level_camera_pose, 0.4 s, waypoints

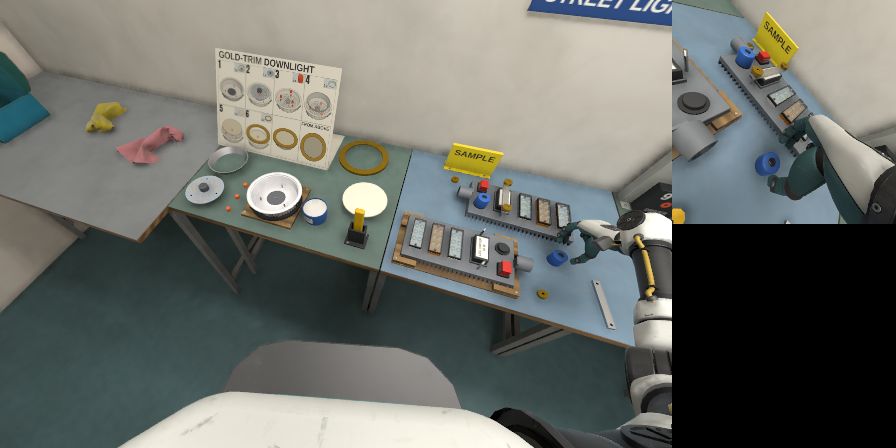R 622 645 366, 0 100 0, 4 0 100, 51, tips 15 14 124, 23 80 125, 6 80 125, -10 41 66, -21 39 59. Base. Camera 709, 0 82 57, 100 0 0
R655661342500600500504500600051t500500500i500500500m500500500r500500500l500500500 B500500500

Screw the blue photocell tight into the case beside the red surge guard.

R655670342500600500504500600051
